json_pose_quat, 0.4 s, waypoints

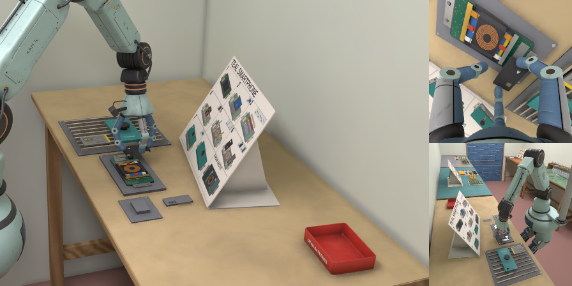R 405 176 54, 0 -19 -98, 1 98 -19, 61, tips 0 -33 145, 38 17 147, -38 17 147. Base. Camera -189 -1517 907, 40 82 -42, 91 -41 7
{"arm": {"position": [0.405, 0.176, 0.054], "rotation": [0.002, 0.004, 0.995, -0.097], "gripper": 0.061, "thumb": [0.000, -0.033, 0.145], "index": [0.038, 0.017, 0.147], "middle": [-0.038, 0.017, 0.147]}, "base": [0.000, 0.000, 0.000]}

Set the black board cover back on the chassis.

{"arm": {"position": [0.371, 0.162, 0.045], "rotation": [0.001, -0.001, 0.995, -0.101], "gripper": 0.046, "index": [0.024, 0.014, 0.144], "middle": [-0.025, 0.014, 0.144]}}
